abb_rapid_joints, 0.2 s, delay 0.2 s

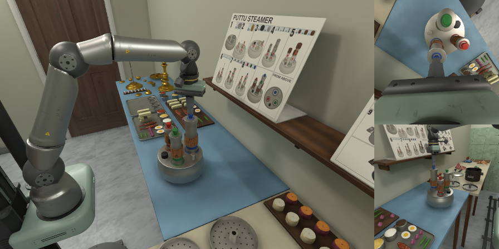R joints -10 23 -12 76 5 82 -52, 581 16 1139, 0 0 -100, -76 65 0, 0. Torso joints 492. Base. Camera 320 -647 1510, 30 80 -52, 93 -37 -4
MoveAbsJ [-10.1,22.9,-12.1,76.2,4.7,81.6,-51.5], vmax, fine, tool0;
g_MoveTo 0.0;
Set_torso [492.5];
Set_base [0.0,0.0,0.0];

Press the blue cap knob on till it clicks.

MoveAbsJ [-11.8,23.5,-14.4,78.7,5.8,78.8,-52.4], vmax, fine, tool0;
g_MoveTo 0.2;
Set_base [0.0,-0.2,0.0];
